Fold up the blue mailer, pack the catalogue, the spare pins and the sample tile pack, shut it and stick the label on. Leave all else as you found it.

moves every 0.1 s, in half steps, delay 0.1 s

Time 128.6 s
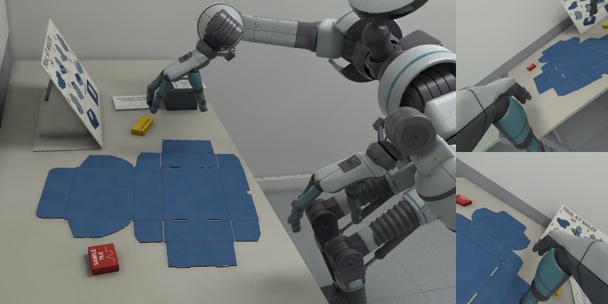C530 R481653570500600499402499479119t521486652i530630654m506630655e510626689 L570658458500600500598500521119t521513652i530370654m506370654e685671446

hold
R500496500 L500496500
R500488500e501516491 L500488500e498492499
R500476500e503522485 L500476500e497482500
R501466498e506514485 L500466500e499470502
R500454500e508498486 L500456500e500460500
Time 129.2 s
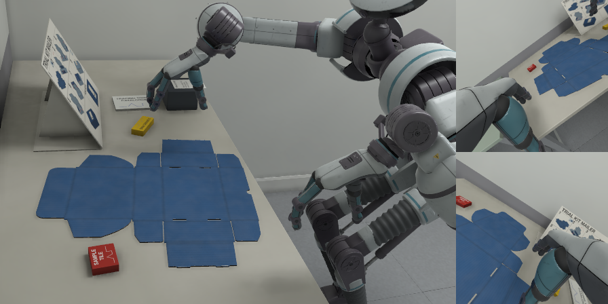C530 R481649570500600499402500479119t521486652i530630654m506630655e511629687 L570655458500600500598500521119t521513652i530370654m506370654e684667445

R500446500e506488485 L500448500e498452496
R500440500e506484482 L500440500499500502500e495448494
R500444500500500503500e506480485 L500442500e495450494
R500450500e507476488 L500450500e497456498
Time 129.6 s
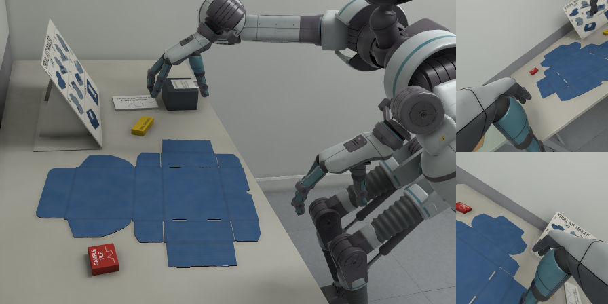C530 R481638570500600499402499479119t521486652i530630654m506630655e512626684 L570643458500600499598500521119t521513652i530370654m506370654e684657444

R501450498e505472489 L500452500e497456498
R501454498e505472489 L500454500e498456499
R500454500e507470490 L500454500e498456499
R500454500e508470493 L500454500e498456499
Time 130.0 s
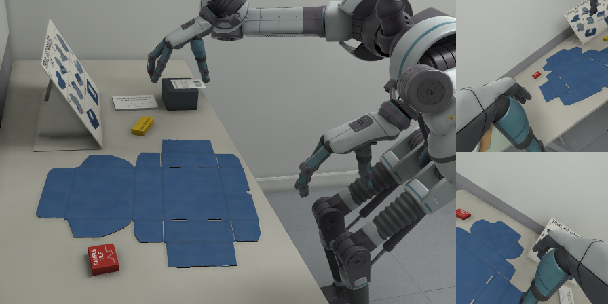C530 R481628570499600499402498479119t521486652i530630654m506630655e514620682 L570634458500600499598501521119t521513652i530370654m506370654e683648444

R500450500e509468491 L500452500e498456499
R500452500e509468491 L500452500e498456499
R500452500e509466491 L500452500e500456500
R500450500e509464491 L500450500e498454499
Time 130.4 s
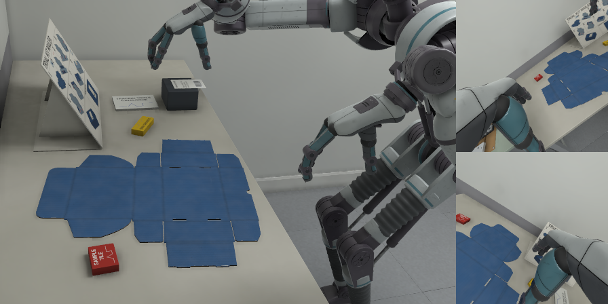C530 R481618570499600499402498479119t521486652i530630654m506630655e515613680 L570624458500600499598501521119t521513652i530370654m506370654e682639444

R500452500e510466493 L500452500e500456500
R500454500e512466494 L500454500e502456501
R500458500e515466493 L500456500e503456502
R500454500e516466492 L500454500e503454502
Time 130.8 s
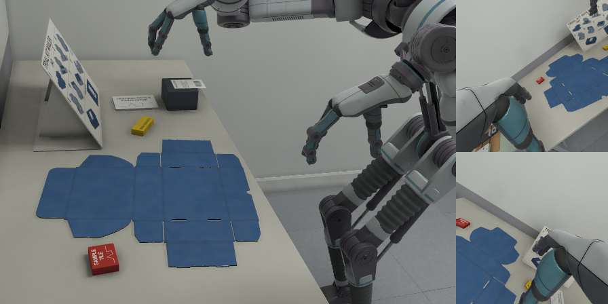C530 R481608570499600499402499479119t521486652i530630654m506630655e518606678 L570614458500600499598501521119t521513652i530370654m506370654e682629444

R501456498e519470491 L500456500e503454502
R501464498e521474491 L500462500e506458505
R500478500e525478496 L500472500e509464509
Re522496494 L500486500501500498500e507476508
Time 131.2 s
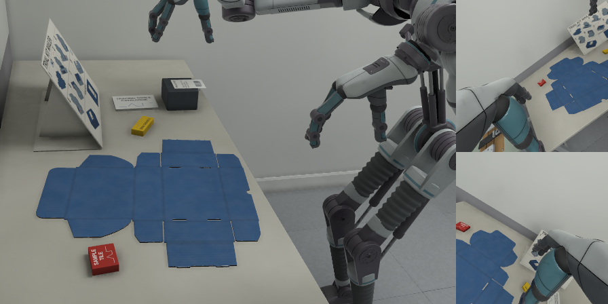C530 R481600570499600499402499479119t521486652i530630654m506630655e522600677 L570606458500600499598501521119t521513652i530370654m506370654e683620445

R500504500501500498500e513514489 L499500502
Re504520491
hold
hold
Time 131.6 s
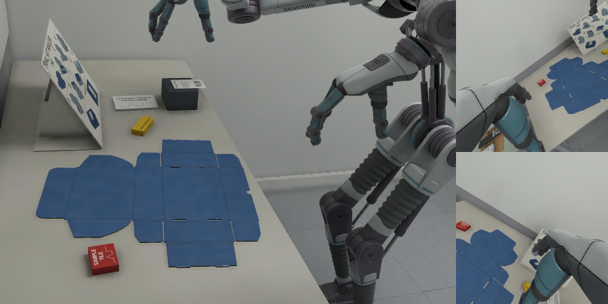C530 R481601570500600499402500479119t521486652i530630654m506630655e524603675 L570606458501600500598499521119t521513652i530370654m506370654e684619445

hold
hold
B500504498
B499511496
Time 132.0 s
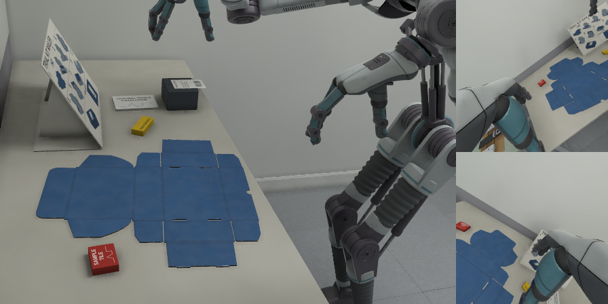C530 R481600570500600499402499479119t521486652i530630654m506630655e524603675 L570605459501600500598500521119t521513652i530370654m506370654e684619445

B499519492
B499525490
B499530487
B498534486
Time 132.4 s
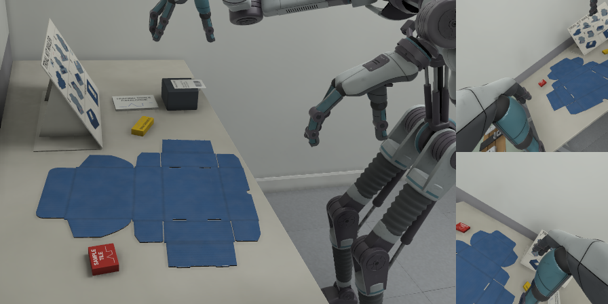C530 R482600566500600499402499481119t521486652i530630654m506630655e528603669 L568605453500600499598500519119t521513652i530370654m506370654e682619435

B498535485
B498534486
B498531488
R499500502 B499527489
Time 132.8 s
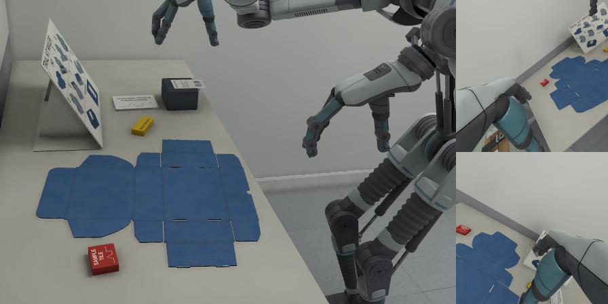C530 R485600559499600499401499485119t521486652i530630654m506630655e535603661 L566605443500600500599500515119t521513652i530370654m506370654e679619421

B499520492
B499513494
hold
L501496505
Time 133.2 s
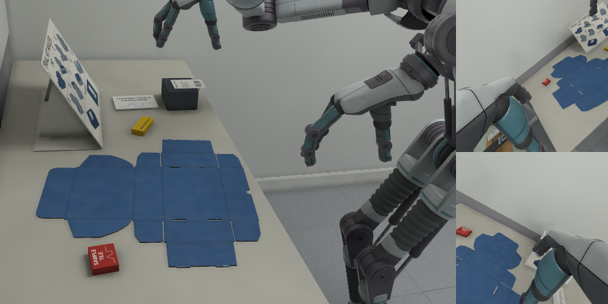C530 R486600555500600500401500487119t521486652i530630654m506630655e538603657 L565605437500600500599500513119t521513652i530370654m506370654e677619414

hold
hold
hold
hold
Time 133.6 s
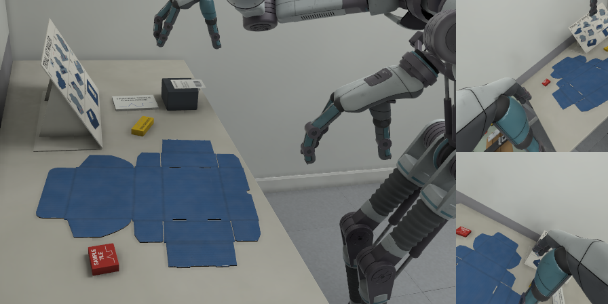C530 R486600557500600499401499487119t521486652i530630654m506630655e538603658 L565605438500600499599500513119t521513652i530370654m506370654e677619415

hold
hold
hold
E497501
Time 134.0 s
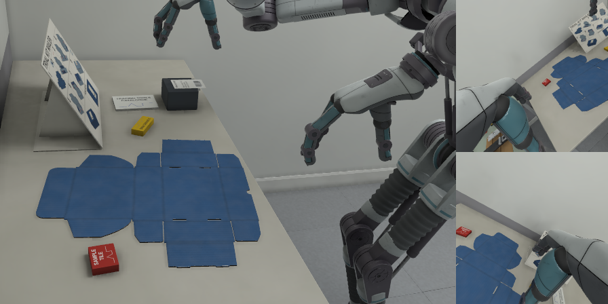C530 R486600556500600499401499487119t521486652i530630654m506630655e538603658 L565605438500600500599500513119t521513652i530370654m506370654e677619415

E481506
E459512
E442517
E445516
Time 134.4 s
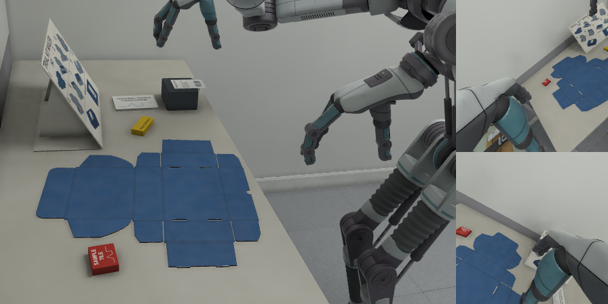C530 R486600556500600499401499487119t521486652i530630654m506630655e538603658 L565605438500600500599500513119t521513652i530370654m506370654e677619415

hold
R500500500
hold
hold
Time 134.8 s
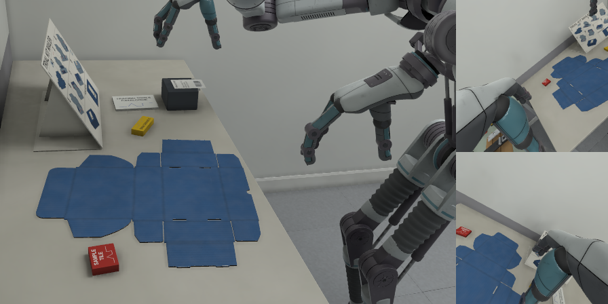C530 R486600556500600499401499487119t521486652i530630654m506630655e538603658 L565605438500600500599500513119t521513652i530370654m506370654e677619415

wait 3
R501502498
R509518492
R523546480504502501500
R542580467506502502500
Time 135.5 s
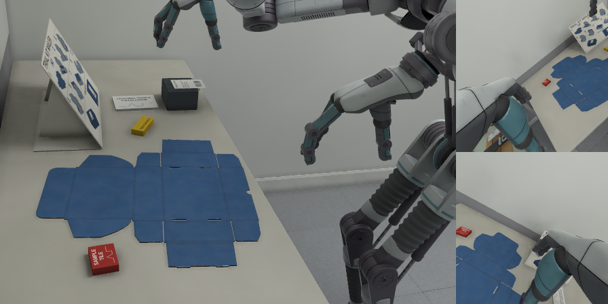C530 R487602555499600500401499487119t521486652i530630654m506630655e538605657 L565605438500600500599500513119t521513652i530370654m506370654e677619415

R563606452505502504500
R582622443505500504500
R600628439503500505500
R612624440501498504500
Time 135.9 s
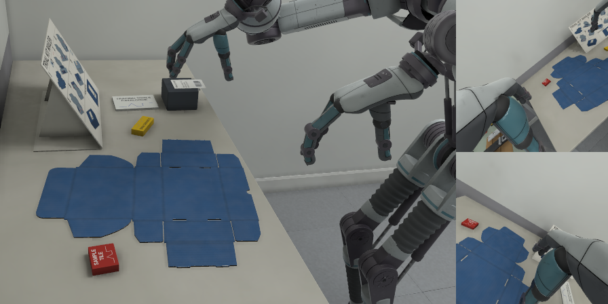C530 R500624546497600503401497488119t521486652i530630654m506630655e543619651 L565605438500600500599500513119t521513652i530370654m506370654e677619415

R620614442499498504500
R615594451497498503500
R602572460493498502500
R580550472494498500500
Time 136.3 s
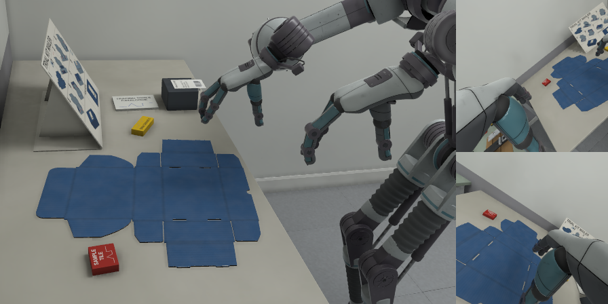C530 R523646534494600502401494488119t521486652i530630654m506630655e552635645 L565605438500600500599500513119t521513652i530370654m506370654e677619415

R549530484
R521514492
hold
hold
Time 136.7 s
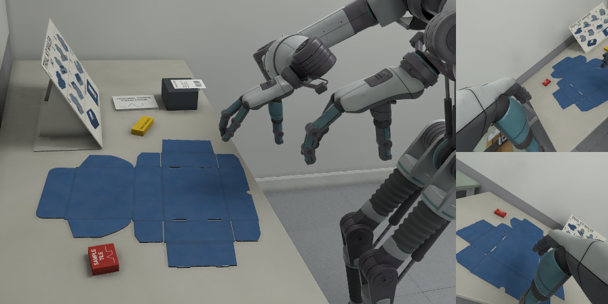C530 R532651531493600499401493487119t521486652i530630654m506630655e554638644 L565605438500600500599500513119t521513652i530370654m506370654e677619415

hold
hold
Li499500500m500506500
Li496500500m500535495
Li494500499m501565470
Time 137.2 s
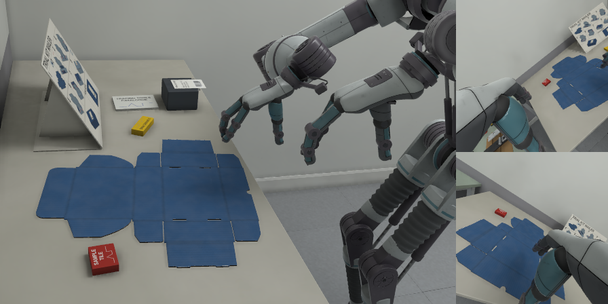C530 R532651531494600499401494487119t521486652i530630654m506630655e554638644 L565605438500600500599500513119t521514652i529370654m506373654e677619415

Li493500499m502564449
Lm503539446
Lm502513466
hold
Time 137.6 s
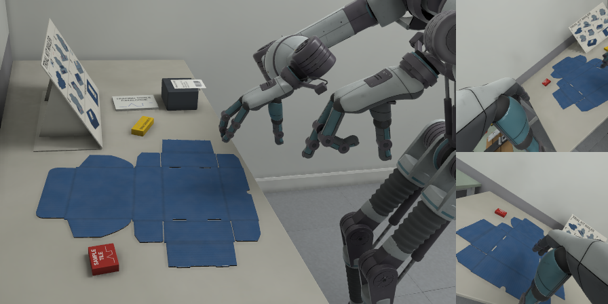C530 R532651531494600499401494487119t521486652i530630654m506630655e554638644 L565605438500600500599500513087t521514652i522371653m508442607e677619415

hold
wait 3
Ri499500500m500498500
Ri497500500m500476498
Ri494500500m500447482
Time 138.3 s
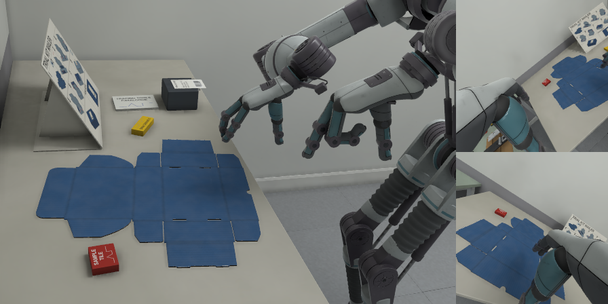C530 R532651531494600499401494487119t521486652i529630654m506625654e554638644 L565605438500600500599500513086t521514652i522370653m508445593e677619415

Ri493500499m502433454
Rm503450448
Rm502477462
Rm501494484
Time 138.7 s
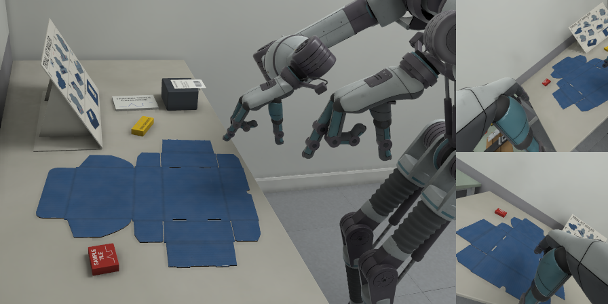C530 R532651531494600499401494487084t521486652i522626654m508556602e554638644 L565605438500600500599500513086t521514652i522370653m508445593e677619415

Rm500498492
Rm500499494
hold
hold
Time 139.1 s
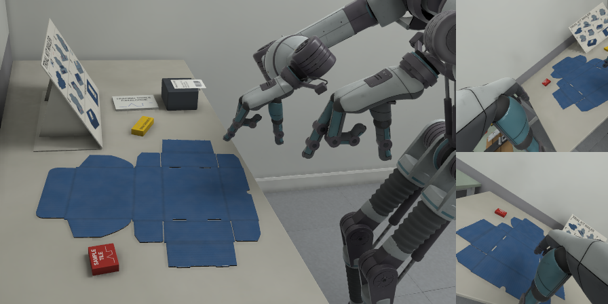C530 R532651531494600499401494487083t521486652i522626654m508554594e554638644 L565605438500600500599500513086t521514652i522370653m508445593e677619415

R500502500i499499500 L496504505500502500500i500503501
R500514500499500502500t500503501i499496500 L474524530500516500500t500497501i500511502
R498528501t500507501i500493500 L448546555500530500500t500493501i500514502
R498538501t500510501i500493499 L435558570500538500500t500490501i500514501
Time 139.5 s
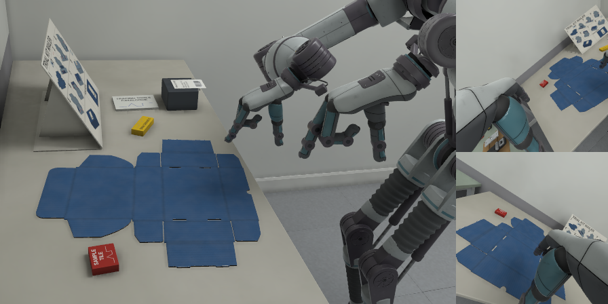C530 R532654531493600499401493487077t522489653i521619656m508554593e555639645 L560610443501600499600499503078t522511653i522380654m509445593e675618414

R496536501499500502500t500511501i500493499 L432558573500538500500t500489500i500511500
R498536499t500510500i500493499 L432560573500538500500t500490500i500511500
R498534499t500511500i500492500 L432560573501540502500t500490500i500505500e448480486
R500536500t500511500i500490496 L434560574503540503500t500489500i500504500e436500497
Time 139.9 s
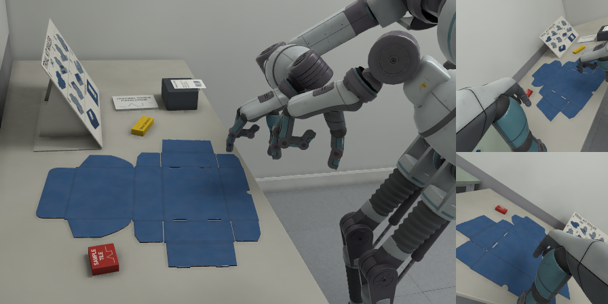C530 R531661531492600499401492487058t522503653i522609655m508554593e558642646 L546622458502600498597498476058t522498653i522394655m509445593e666610409

R499536502499500502500t500510499i501489491 L434558574503540503500t500494500e424526510
R498532501t500510494i502489486 L432558573501538502500t500495500e413548526
R498532501t501511486i502491484 L431560575502538501500i500503500m500500499
R498530499t502511482i501497492 L431560575502540501500t500493500i500508500m500500497
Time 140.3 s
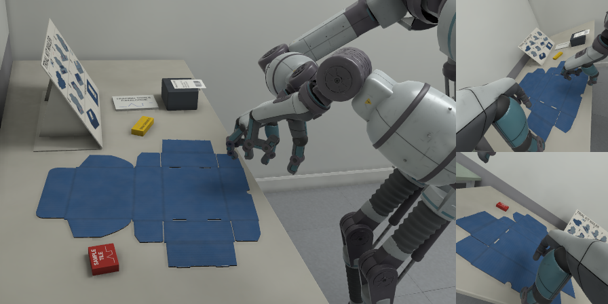C530 R531668531491600500401491487037t522517648i524594640m508554593e560644648 L533634473501600498587498451050t522490653i522395655m509445593e649618413

R500532500t502505489i501498495e507506511 L432560573501540502500t500499500i500501500m500501500
R500528500498500501500t501503493i500501500 L432558573501538502500i500498500m500500501
R498524499t500502500i501497499m500500499 L434558574499538502500t500502500
R500526500t500500499i500499499 L434558574500538500500
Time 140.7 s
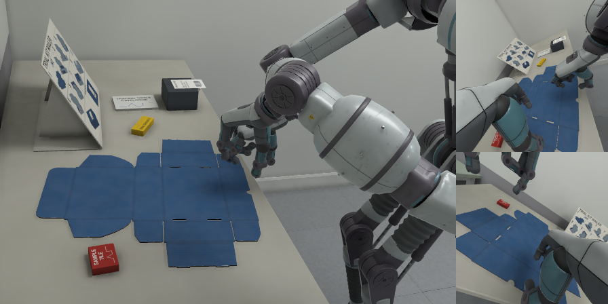C530 R531674531491600499401491487029t524523635i524593636m508554593e562646649 L519646487501600499570498429048t522489653i522396655m509446593e630629424

R500524500t500500501i500499499 L434558572500538500500
R500524500t500504499i500496498m500500497 L432558571499538502500
R500522500t500501498i500501500m500500501 L434558574499538502500
R500520500i500501500m500500501 L434558574500538500500
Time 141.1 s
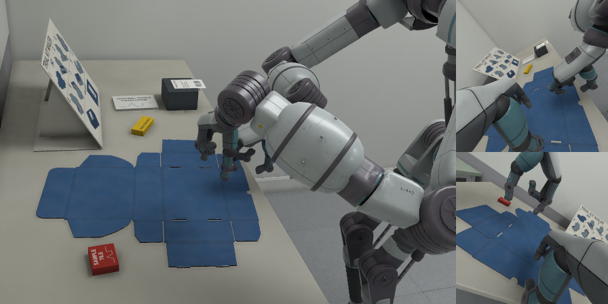C530 R531679531491600499401491487025t524526635i525590635m508554591e564647650 L505658502501600498548498412048t522489653i522396655m508445593e612636437

R500520500e503500505 L434558572500538500500
R500518500t500499499 L438560567499536502500
R498518501 L447562559499530502500
R500518500 L461564545499522502500
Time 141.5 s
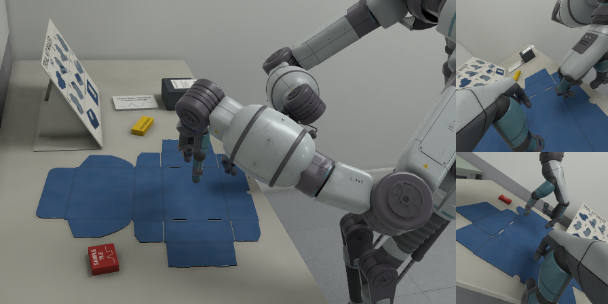C530 R531683531491600499401491487028t524525633i525592635m508554593e565648651 L493671516501600498524498403048t522489653i522396655m508445593e596638451

R500518500 L475564528499514502500
R502516499 L488562513499508502500
R502518501 L496556505
R500518500 L500534500
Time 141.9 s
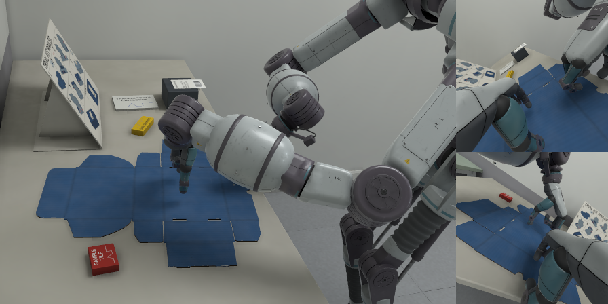C530 R531686531491600499401491487028t524525633i525592635m508554593e566649651 L489682520501600498517498401048t522489653i522396655m508445593e592640457

R500518500
R500512500 L498500499
hold
hold
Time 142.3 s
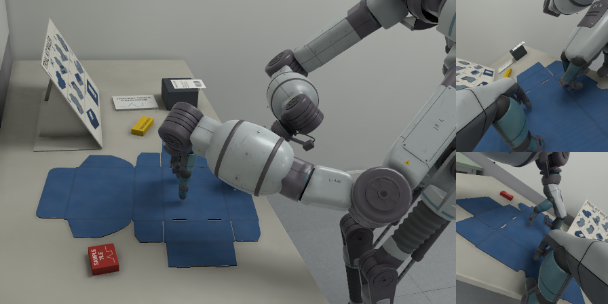C530 R531689531491600499401491487028t524525633i525592635m508554593e567650651 L489685520500600498517498401048t522489653i522396655m508445593e593641458

hold
L500502500
L500508500
L500512500
L500514500
L500514500
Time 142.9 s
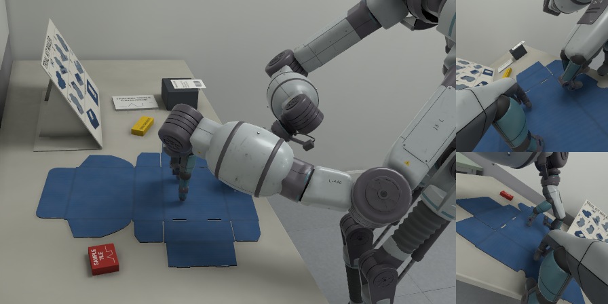C530 R531689531491600499401491487028t524525633i525592635m508554593e567650651 L489687520500600498517498402048t522489653i522396655m508445593e593642458

L500516500
L500516500
R500500500 L500520500i499499500
L500526500
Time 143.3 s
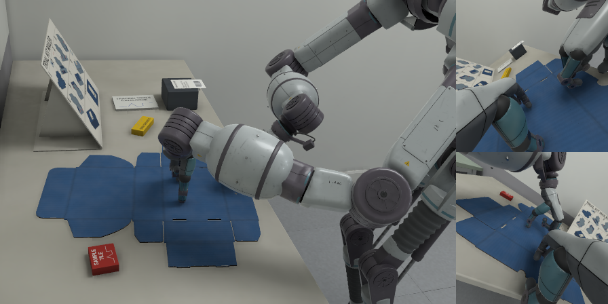C530 R531689531491600499401490487028t524525633i525592635m508554593e567649651 L489688520500600499517499401048t522489653i522397654m508445593e593643459

L501530498
L501534498i499497500
hold
hold
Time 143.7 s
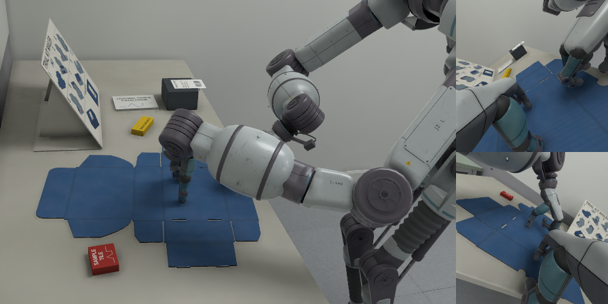C530 R531689531490600499401490487028t524525633i525592635m508554593e567649651 L489689520499600500517500401048t521489653i521397654m509445593e594643459

Li500496501
Lt500499500
R494502498 L501536498i500495501
R494506500 L501540498
